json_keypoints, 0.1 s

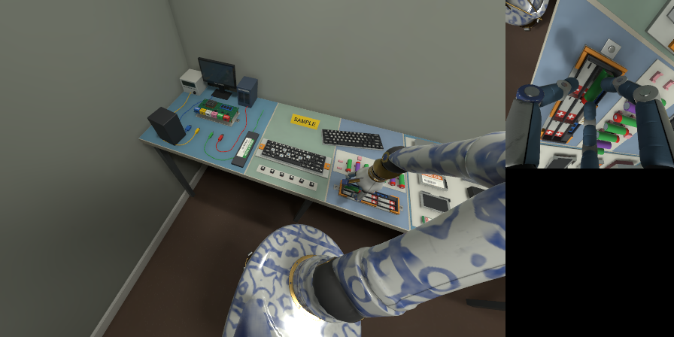R 438 -92 44, 14 1 -99, 99 -1 14, 34, tips 0 -25 146, 21 13 147, -22 13 146. Camera 4 175 691, 49 19 -85, 36 -93 0
{"arm": {"points": [422.1, -92.5, 163.4, 411.8, -91.6, 40.8, 465.0, -92.0, 48.2], "thumb": [0.0, -24.7, 146.4], "index": [21.3, 12.8, 146.5], "middle": [-21.6, 12.7, 146.4]}}

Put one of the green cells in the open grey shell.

{"arm": {"points": [421.9, -92.3, 154.2, 411.9, -91.6, 31.6, 465.0, -91.9, 39.0], "thumb": [0.0, -24.8, 146.4], "index": [21.2, 12.8, 146.5], "middle": [-22.0, 12.8, 146.1]}}
